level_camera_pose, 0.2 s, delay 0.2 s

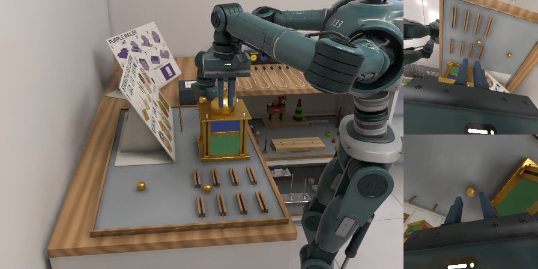R 13 593 1280, 0 100 0, 73 0 -68, 36. L 58 379 904, 0 100 0, -100 0 -9, 13. Base. Camera 665, 0 46 89, 100 1 0
R503648570500600500573500432036 L514595476500600500400500491013 B500500500

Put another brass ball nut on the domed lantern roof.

R503657570500600500573500431036
